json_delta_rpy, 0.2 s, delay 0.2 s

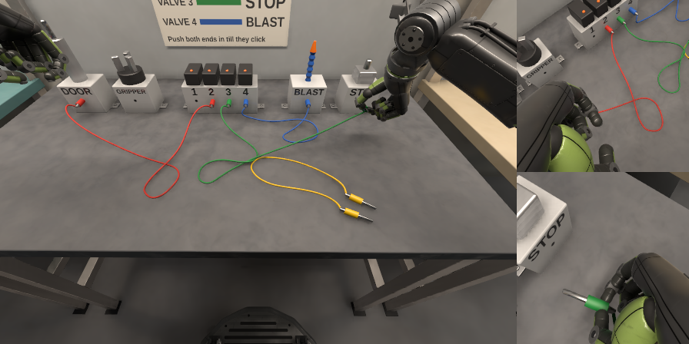R 573 -263 81, 27 47 -84, 13 -88 -45, 2, tips 18 35 106, 18 58 107, 7 45 62, -10 43 55, -22 42 50. L 417 338 230, -42 -24 -88, -89 29 35, 13, tips 17 -27 106, 17 -66 108, 6 -43 74, -10 -41 66, -22 -39 59. Base. Head 0 49. Camera 100 1 392, 65 0 -76, 0 -100 0

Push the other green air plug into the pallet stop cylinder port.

{"right": {"position": {"x": 12.4, "y": -8.2, "z": -17.9}, "rotation": {"roll": 2.1, "pitch": 0.1, "yaw": -2.9}, "grip": 0.00}, "left": {"position": {"x": 3.6, "y": 14.1, "z": 11.6}, "rotation": {"roll": 0.2, "pitch": 0.1, "yaw": -6.5}}}
